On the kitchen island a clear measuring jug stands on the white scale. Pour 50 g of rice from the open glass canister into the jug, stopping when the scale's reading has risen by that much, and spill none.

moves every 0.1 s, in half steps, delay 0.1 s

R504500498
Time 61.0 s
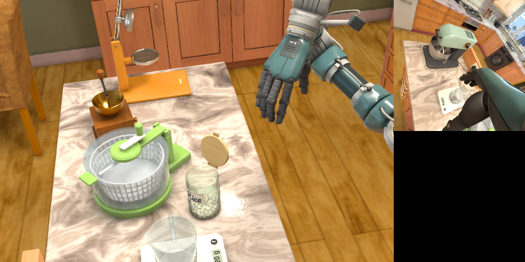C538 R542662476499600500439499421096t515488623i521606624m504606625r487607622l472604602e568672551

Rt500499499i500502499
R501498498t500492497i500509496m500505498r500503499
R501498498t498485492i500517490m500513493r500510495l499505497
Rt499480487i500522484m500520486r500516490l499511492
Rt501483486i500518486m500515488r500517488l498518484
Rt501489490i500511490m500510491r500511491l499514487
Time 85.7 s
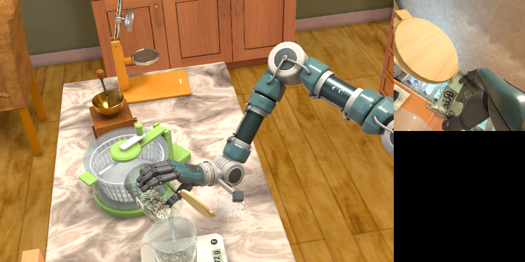C538 R462725476416530454474405485082t519498625i520597625m504594625r487596622l472599605e555681544

R498498511466500479500
R498496511466500479500
R502496508468500480500
R507492507468502480500
R523482505468502480500
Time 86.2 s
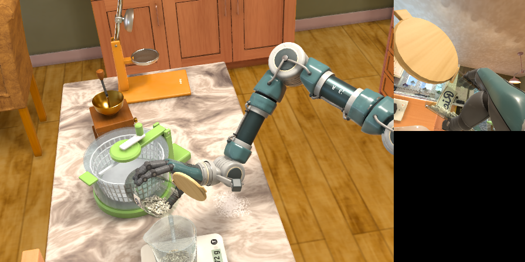C538 R461725478423530444456411513082t519498625i520597625m504594625r487596622l472599605e555682544

R537472505465500480500
R551468506465500480500
R556470512468500480500
R555478518468500480500
R551490525466500479500e538480522
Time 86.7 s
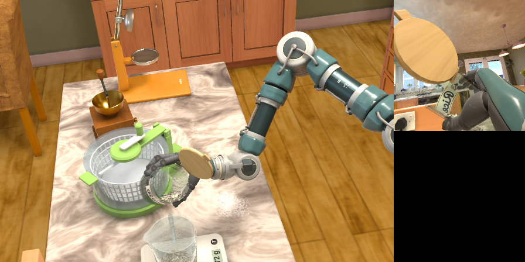C538 R471720479427526436441429539082t518498625i520597625m504594625r487596622l472599605e562675548

R546502532465500480500
R542512538465500480500
R536522544468500480500
R532532546468500480500
R531546552465502480500
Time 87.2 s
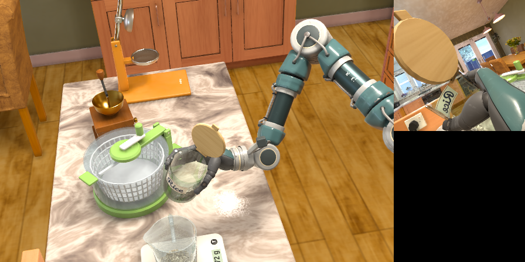C538 R482721488431517429430457557082t518498625i520597625m504594625r487596622l472599605e571671553

R528558558465502480500
R525574561468500483500
R524586560472500485500
R517592551478502486500
R512588541483502489500
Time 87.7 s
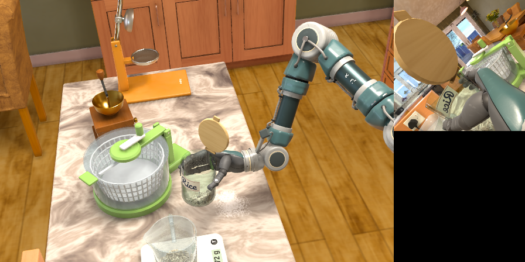C538 R489738503433507426426487566082t517498625i520597625m504594625r487596622l472599605e571674555

R508576529490500494500
R507564519495500497500
R505546510
R503532507t502544496i500475501m500485499
R502514504
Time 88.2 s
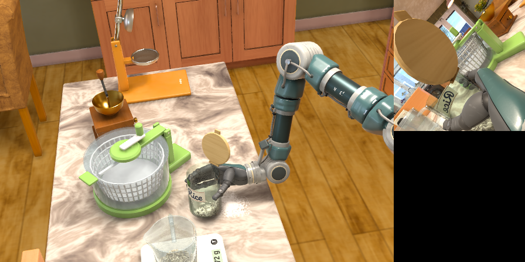C538 R491757511433503426425498567082t517498625i520597625m504594625r487596621l472599605e562684551

R503504499
hold
hold
hold
R501500498498500499500t500529500i500484502m500490500r500496500
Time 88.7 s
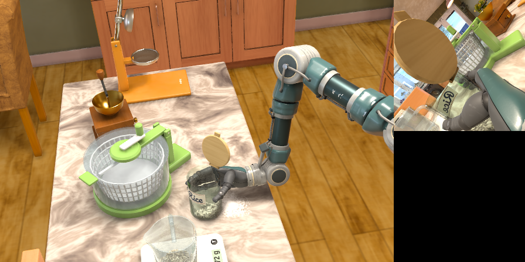C538 R491759511433504426426497567082t518499625i520597625m504594625r487596621l472599605e560685550

Rt500507501i500496501m500498500r500499500
Rt500499500i500501500m500501500r500501500l500501500
Rt500499500i500501500m500502500r500502500l500501499
Rt501500500i500502500m500502500r500502500l500502499
Rt501500500i500502500m500503500r500503500
Rt500496500i500505499m500508500r500506500l499507496
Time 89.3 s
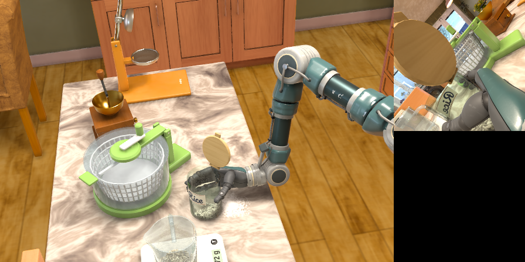C538 R491759511433503426426498567089t518494624i520600625m504596625r487598621l472599605e560685550

Rt498489497i500512495m500513498r500510499l500511493
Rt498485494i501514493m500515496r500513496l500513491
Rt498490495i501509496l500510493
Ri501502499l500503497
Rt501500500i500499501l500498501
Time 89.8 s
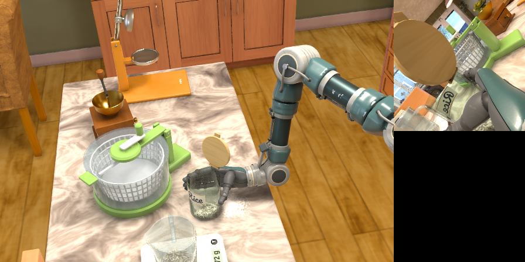C538 R491759511433503426426498567096t516481619i521614619m503612622r487612618l472613596e560685550

hold
hold
R505498503t499500500r501500500
R516496515
R530496531
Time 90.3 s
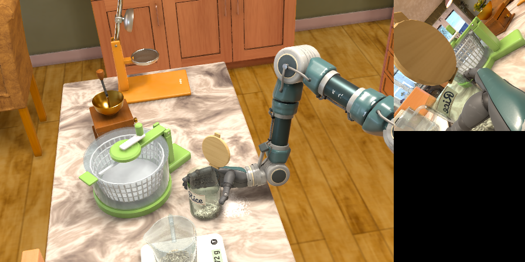C538 R491759512433503426426498567096t517481619i521613620m503614621r487614617l472611597e561685550

R542492546
R551488554
R556482561
R558474562
R554468557
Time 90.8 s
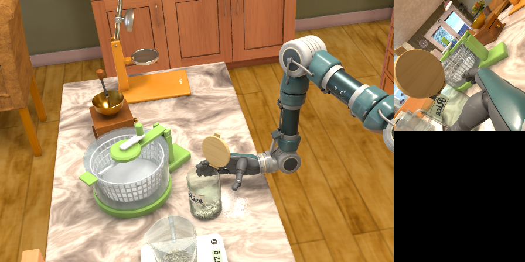C538 R502757524433504426426498567096t516481619i521613620m503614621r488614617l472611597e565680552

R547466549
R538466538
R528470527
R513482513
hold
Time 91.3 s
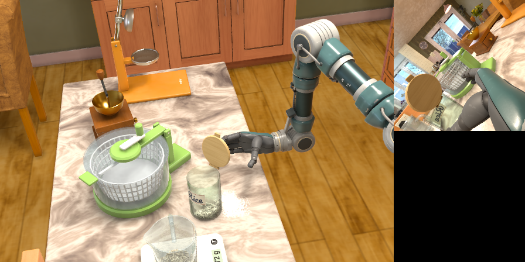C538 R513749536433504426426498567096t516481619i521613620m503614621r488614617l472611597e572671554

hold
hold
hold
R500500496
R499500494
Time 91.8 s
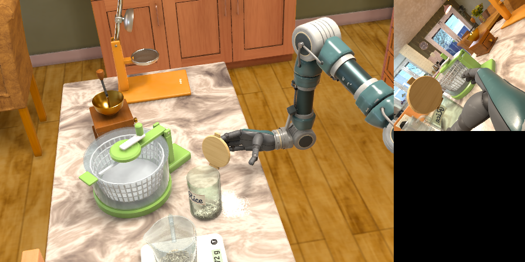C538 R513748537433504425425498567096t516481619i521613620m503614621r488614617l472611597e572670554

hold
hold
hold
hold
hold
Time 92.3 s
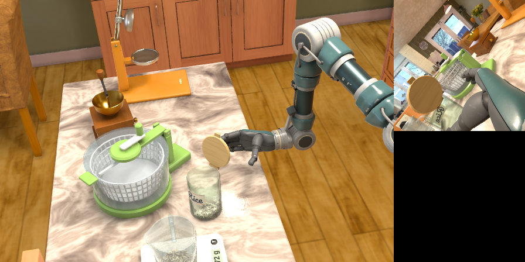C538 R513748536433504425425498567096t516481619i521613620m503614621r488614617l472611597e572670554

hold
hold
hold
hold
hold
